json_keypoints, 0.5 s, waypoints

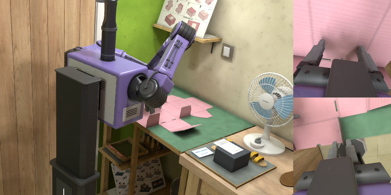R 365 -15 105, 25 -4 -97, -17 -98 0, 22. L 539 100 29, 0 0 -100, -98 18 0, 85. Base. Camera -941 -1041 864, 72 58 -38, 66 -75 10
{"right": {"points": [335.2, -9.7, 220.8, 368.8, 5.5, 104.8, 361.6, -35.4, 104.7]}, "left": {"points": [538.5, 99.5, 149.0, 487.0, 109.5, 28.9, 590.3, 90.7, 29.0]}, "base": [0.0, 0.0, 0.000]}

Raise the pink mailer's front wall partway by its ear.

{"right": {"points": [333.7, -8.8, 167.9, 367.2, 0.3, 52.1, 362.1, -28.1, 52.0]}, "left": {"points": [538.4, 100.8, 124.3, 486.8, 110.6, 4.3, 590.2, 91.9, 4.3]}}
